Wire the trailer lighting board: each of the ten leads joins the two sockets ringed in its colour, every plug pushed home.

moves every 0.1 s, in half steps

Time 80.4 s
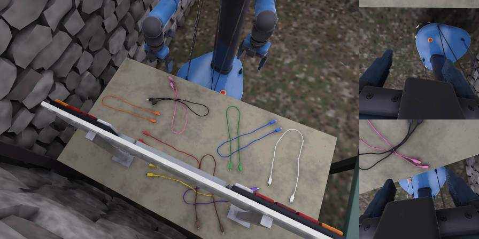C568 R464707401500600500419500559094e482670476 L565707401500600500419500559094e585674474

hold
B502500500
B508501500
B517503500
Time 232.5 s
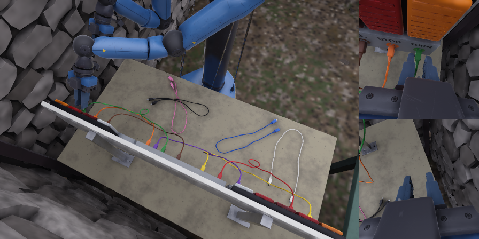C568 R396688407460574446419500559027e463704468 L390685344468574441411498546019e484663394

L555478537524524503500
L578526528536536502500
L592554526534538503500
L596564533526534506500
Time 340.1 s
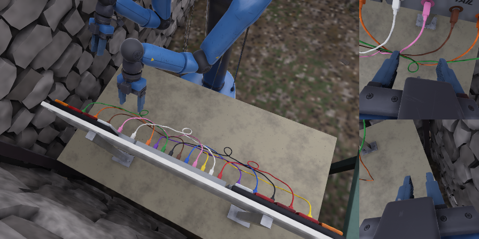C568 R396688407460574446419500559027e464704468 L439690342479588458410500544070e509688390

hold
hold
hold
hold
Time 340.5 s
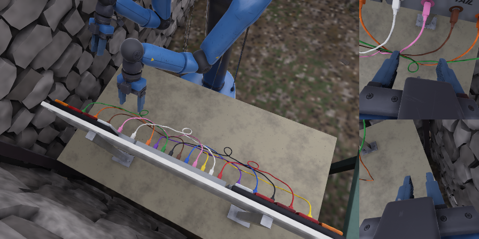C568 R396688407460574446419500559027e464704468 L439690342479588458410500544070e509688390

done
